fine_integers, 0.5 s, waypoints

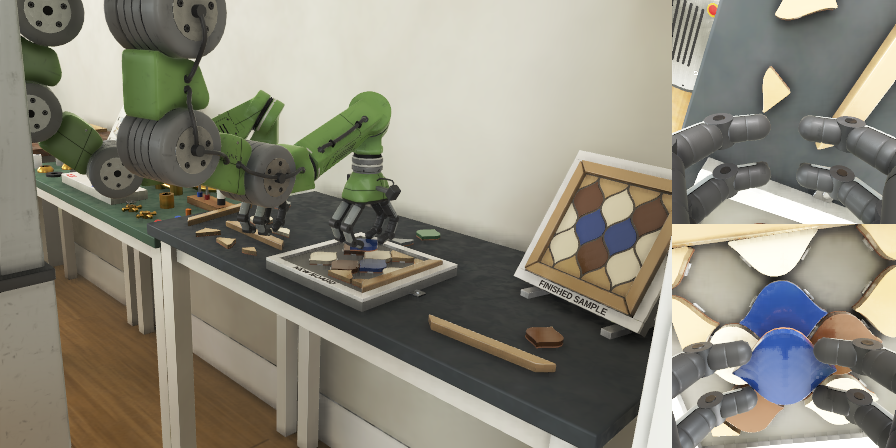R 534 -129 59, 0 -1 -100, -99 10 0, 38, tips 18 -27 131, 18 27 130, -18 27 131, -18 -27 131. L 450 84 47, 0 0 -100, 91 40 0, 17, tips 18 16 130, 18 -17 131, -18 -16 131, -18 17 130. Base. Camera -346 -955 463, 67 69 -29, 72 -69 3
53446,-12931,5875,20984,-23304,129,3799,1797,-2744,13054,1842,2656,13048,-1842,2711,13096,-1842,-2688,13089,44956,8409,4688,17121,26284,23,1685,1842,1634,13024,1842,-1651,13063,-1842,-1640,13061,-1842,1670,13030,0,0,0

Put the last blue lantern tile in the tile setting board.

53410,-9482,5115,22153,-22335,-5,2323,1798,-2285,12874,1842,1797,12749,-1842,1727,12717,-1842,-1679,12712,42651,10361,3531,18050,25728,-7,1726,1843,1627,13024,1842,-1702,13068,-1842,-1649,13053,-1842,1681,13024,-12,8,0
